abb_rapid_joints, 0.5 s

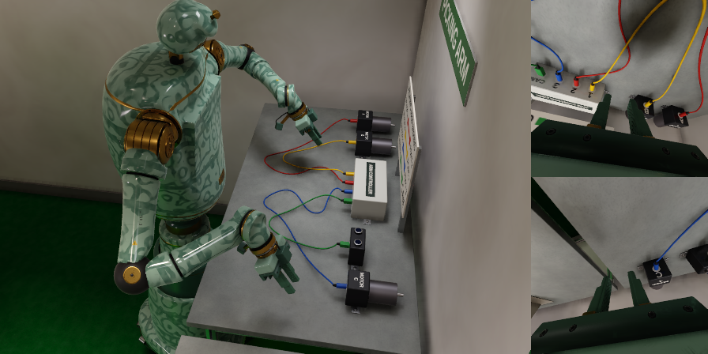R joints 2 49 -13 129 54 -97 73, 420 -333 927, 54 -8 -84, 13 99 -1, 30. L joints 20 69 -40 131 52 -85 92, 417 331 936, 56 8 -83, -16 99 -1, 30. Torso joints 381. Base. Camera 521 -1164 1932, -15 77 -62, 98 19 -1
T_ROB_R: MoveAbsJ [2.3,48.9,-13.1,129.4,54.2,-97.2,73.4], vmax, fine, tool0;
T_ROB_R: g_MoveTo 30.1;
T_ROB_L: MoveAbsJ [19.9,68.9,-40.1,131.4,52.1,-84.5,92.2], vmax, fine, tool0;
T_ROB_L: g_MoveTo 30.2;
Set_torso [380.7];
Set_base [0.0,0.0,0.0];

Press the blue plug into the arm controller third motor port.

Stop;
